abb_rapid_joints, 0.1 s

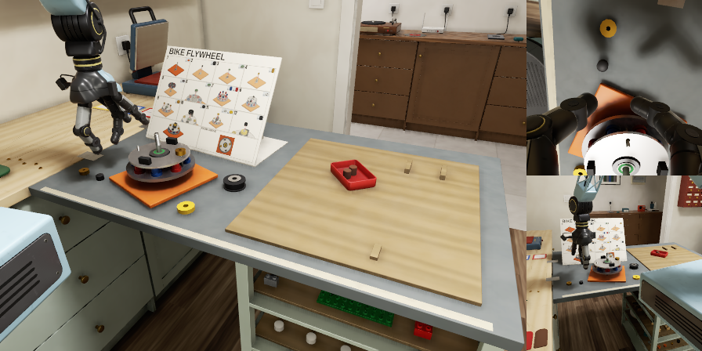R joints -23 39 -4 106 5 36 21, 665 220 105, -1 0 -100, 100 -9 -1, 39, tips 0 -32 176, 30 124 157, 0 30 178, -30 125 157. Torso joints 549. Camera -69 -413 474, 84 25 -48, 28 -96 -2
MoveAbsJ [-23.2,38.5,-4.2,106.2,4.5,36.0,21.1], vmax, fine, tool0;
g_MoveTo 38.8;
Set_thumb [0.0,-32.3,176.1];
Set_index [30.3,124.4,157.0];
Set_middle [0.0,29.8,178.2];
Set_ring [-30.3,124.6,157.1];
Set_torso [548.7];

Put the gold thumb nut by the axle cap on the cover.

MoveAbsJ [-27.4,42.8,-3.9,103.7,5.2,33.8,25.1], vmax, fine, tool0;
g_MoveTo 38.5;
Set_thumb [0.0,-32.1,176.1];
Set_index [30.3,124.0,156.9];
Set_middle [0.0,30.1,178.3];
Set_ring [-30.3,124.5,157.2];
